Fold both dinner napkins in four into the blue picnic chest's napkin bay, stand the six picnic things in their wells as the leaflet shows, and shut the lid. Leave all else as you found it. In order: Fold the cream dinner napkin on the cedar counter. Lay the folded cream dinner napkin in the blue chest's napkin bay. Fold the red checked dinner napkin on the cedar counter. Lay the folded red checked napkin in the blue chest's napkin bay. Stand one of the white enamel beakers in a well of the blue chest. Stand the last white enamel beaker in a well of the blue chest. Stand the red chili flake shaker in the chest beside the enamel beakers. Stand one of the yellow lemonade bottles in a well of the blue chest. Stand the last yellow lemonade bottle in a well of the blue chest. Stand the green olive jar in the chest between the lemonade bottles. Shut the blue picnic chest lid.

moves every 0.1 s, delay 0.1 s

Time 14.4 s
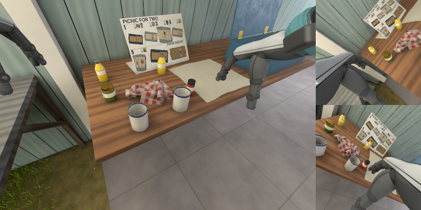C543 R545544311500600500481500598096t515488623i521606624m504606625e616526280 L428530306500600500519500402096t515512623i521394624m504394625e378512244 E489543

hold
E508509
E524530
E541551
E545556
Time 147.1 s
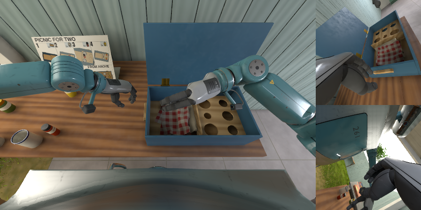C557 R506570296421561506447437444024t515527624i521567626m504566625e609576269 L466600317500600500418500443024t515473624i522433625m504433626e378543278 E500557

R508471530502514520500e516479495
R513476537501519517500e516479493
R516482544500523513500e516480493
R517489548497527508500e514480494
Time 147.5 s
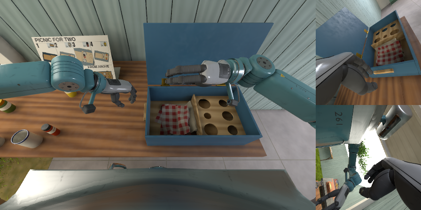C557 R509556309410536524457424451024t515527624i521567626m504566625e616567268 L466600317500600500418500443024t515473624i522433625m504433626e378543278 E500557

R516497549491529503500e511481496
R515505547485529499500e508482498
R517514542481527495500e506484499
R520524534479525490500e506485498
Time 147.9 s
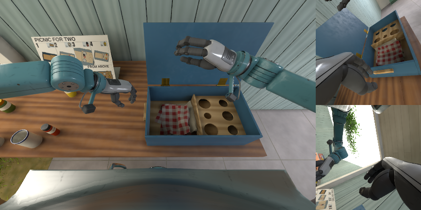C557 R516555330424536554447418480024t515527624i521567626m504566625e621558266 L466600317500600500418500443024t515473624i522433625m504433626e378543278 E500557

R522533524477522487500e506487497
R523539514476519485500
R524543503476514483500e505488497
R525542494477511483500e505488496
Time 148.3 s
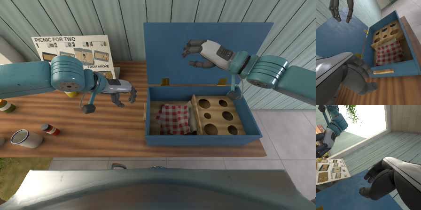C557 R526569342452566558434430525024t515527624i521567626m504566625e623552265 L466600317500600500418500443024t515473624i522433625m504433626e378543278 E500557

R524540485477508483500e504489496
R522537479478505484500e503491497
R521532476479502485500
R519527474481500487500
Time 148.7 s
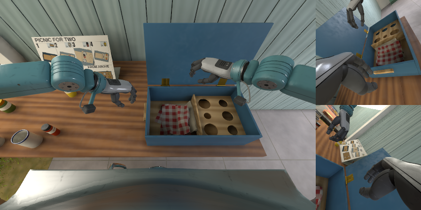C557 R538587336477590536425460553024t515527624i521567626m504566625e625548264 L466600317500600500418500443024t515473624i522433625m504433626e378543278 E500557

R516521474483499489500
R514517475485499490500
R511512478487498492500
R508509482490498494500
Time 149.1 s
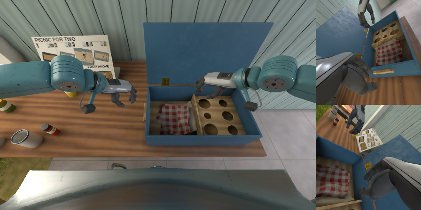C557 R545597324493599512420488559024t515527624i521567626m504566625e626545262 L466600317500600500418500443024t515473624i522433625m504433626e378543278 E500557

R506506487493499496500
R504503492495499498500
R502501497
hold
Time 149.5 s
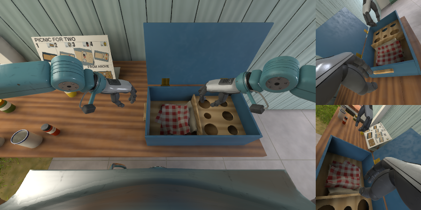C557 R548600317500600500418499558024t515527624i521567626m504566625e627545262 L466600317500600500418500443024t515473624i522433625m504433626e378543278 E500557

hold
L504501500500495500500t500504500i500496500m500496500
L509503500500490500500t500510500i500491500m500491500
L517505499499483501500t500515500i500486500m500486500
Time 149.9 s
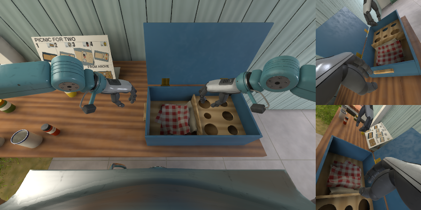C557 R549600317500600500418500557024t515527624i521567626m504566625e627544262 L466600317500600500419500441025t515473624i522433625m504433626e379544279 E500557

L522506499499477501500t500517500i500484500m500483500
L525507500500474500500
L525507500500473500500
L525507500500473500500
